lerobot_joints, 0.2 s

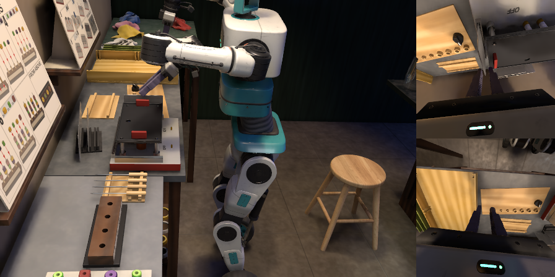R joints 131 78 -115 123 97 -90 43, 397 -349 212, 21 0 -98, -1 100 0, 26. L joints 99 12 -103 128 52 -100 121, 432 33 156, 70 7 -71, -9 100 0, 19. Torso joints 394. Base. Camera 219 1464 806, -3 -86 -51, -100 0 7
{"right_j1.pos": 130.9, "right_j2.pos": 78.2, "right_j3.pos": -114.8, "right_j4.pos": 122.8, "right_j5.pos": 96.6, "right_j6.pos": -89.9, "right_j7.pos": 42.9, "right_grip.pos": 20, "left_j1.pos": 98.8, "left_j2.pos": 12.3, "left_j3.pos": -102.7, "left_j4.pos": 127.9, "left_j5.pos": 52.0, "left_j6.pos": -100.0, "left_j7.pos": 121.3, "left_grip.pos": 15, "t1.pos": 393.7, "forward.pos": 0.0, "left.pos": 0.0, "turn_left.pos": 0.0}

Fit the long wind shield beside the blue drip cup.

{"right_j1.pos": 130.9, "right_j2.pos": 78.0, "right_j3.pos": -114.7, "right_j4.pos": 122.9, "right_j5.pos": 96.7, "right_j6.pos": -89.9, "right_j7.pos": 43.1, "right_grip.pos": 20, "left_j1.pos": 98.4, "left_j2.pos": 20.5, "left_j3.pos": -96.6, "left_j4.pos": 127.9, "left_j5.pos": 57.4, "left_j6.pos": -96.6, "left_j7.pos": 120.5, "left_grip.pos": 15, "t1.pos": 393.6, "forward.pos": 0.0, "left.pos": 0.0, "turn_left.pos": 0.0}
